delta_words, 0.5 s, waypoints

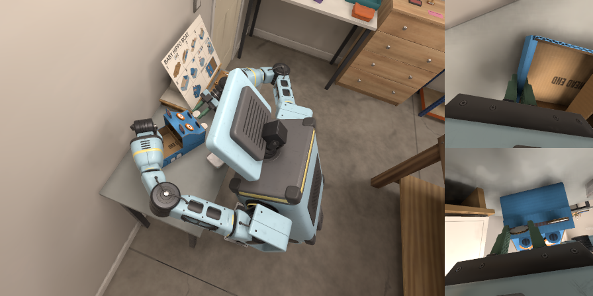R -21 930 717, -68 49 -54, 63 1 -78, 37. L -220 976 501, 0 100 -1, 78 1 63, 9. Base. Camera 1881, 10 87 49, 99 -12 0

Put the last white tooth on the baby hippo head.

R right 2 up 1 tipaway 0 close 4 L right 1 up 1 away 1 tipaway 0 close 9 B500500500
